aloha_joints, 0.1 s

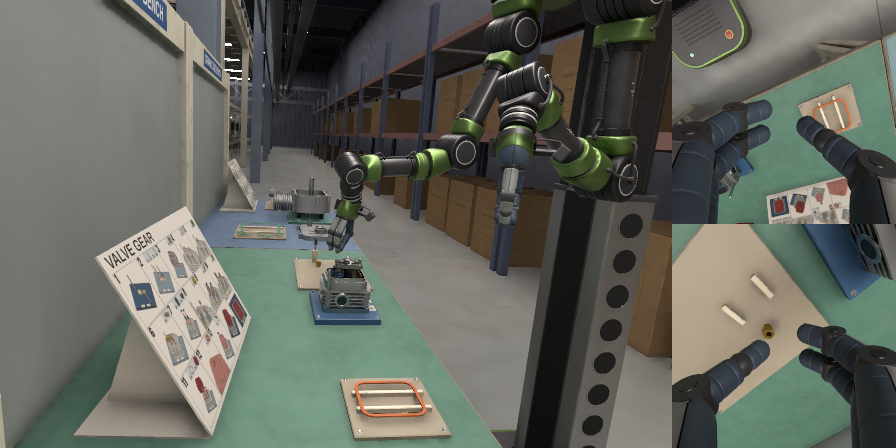R joints -14 18 68 -26 -103 -39, 570 -152 123, 23 4 -97, 57 81 17, 23, tips 0 -20 145, 12 19 147, -12 20 147. L joints 22 -13 136 -23 -90 -149, 359 381 320, 0 0 -100, 50 87 0, 20, tips 0 19 145, 12 -18 146, -12 -18 147. Torso joints 838. Base. Camera 756 1094 437, -14 -97 -19, -99 13 6
[0.385, -0.224, 2.379, -0.408, -1.565, -2.603, 0.16, 0.000, 0.019, 0.145, 0.012, -0.018, 0.146, -0.012, -0.018, 0.147, -0.239, 0.313, 1.185, -0.454, -1.803, -0.685, 0.18, 0.000, -0.020, 0.145, 0.012, 0.019, 0.147, -0.012, 0.020, 0.147, 0.838, 0.000, 0.000, 0.000]

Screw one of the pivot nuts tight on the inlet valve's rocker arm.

[0.385, -0.225, 2.380, -0.408, -1.565, -2.603, 0.16, 0.000, 0.019, 0.146, 0.012, -0.018, 0.146, -0.012, -0.018, 0.147, -0.248, 0.356, 1.065, -0.647, -1.612, -1.089, 0.18, 0.000, -0.020, 0.145, 0.012, 0.018, 0.147, -0.012, 0.019, 0.146, 0.838, 0.000, 0.000, 0.000]
